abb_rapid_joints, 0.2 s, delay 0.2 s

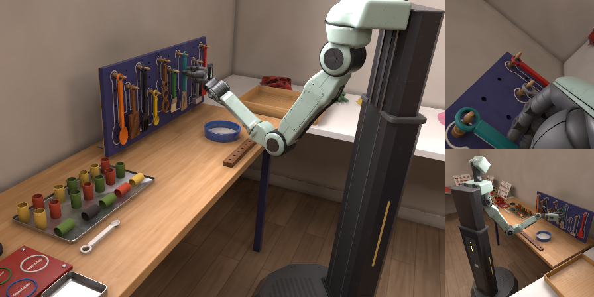R joints 47 23 95 140 34 -55, 565 -596 254, 86 -51 0, -51 -86 0, 11, tips 19 42 148, 30 71 150, 8 71 150, -13 51 68. Torso joints 578. Base. Camera 582 1294 744, -10 -90 -42, -100 8 5
MoveAbsJ [46.7,22.6,94.9,140.2,34.3,-55.3], vmax, fine, tool0;
g_MoveTo 10.7;
Set_thumb [19.2,41.6,148.3];
Set_index [30.3,71.4,149.6];
Set_middle [8.5,71.4,149.7];
Set_ring [-13.4,51.3,67.6];
Set_torso [577.9];
Set_base [0.0,0.0,0.0];

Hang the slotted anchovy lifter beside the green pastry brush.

MoveAbsJ [46.2,24.0,92.7,138.8,34.0,-53.9], vmax, fine, tool0;
g_MoveTo 0.0;
Set_thumb [20.5,57.8,143.2];
Set_index [29.0,62.7,146.7];
Set_middle [7.8,62.6,145.9];
Set_ring [-13.4,50.5,68.1];
